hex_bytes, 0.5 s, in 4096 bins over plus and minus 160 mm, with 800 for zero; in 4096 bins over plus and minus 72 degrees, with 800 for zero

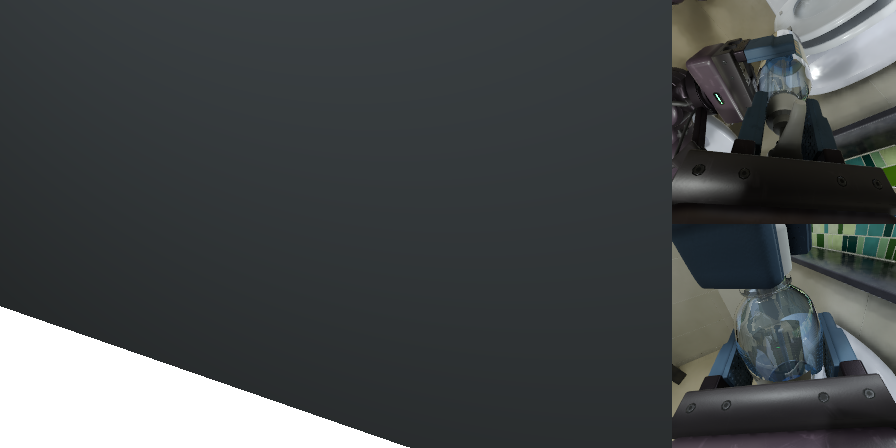R 177 849 1004, 64 0 -77, -77 0 -64, 61. L 171 771 1009, 0 100 1, 30 0 -95, 32. Camera 911, -3 55 83, 100 5 0

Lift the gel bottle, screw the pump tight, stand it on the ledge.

8018057FD7FE80580A6A880A8097E8800800800FF8
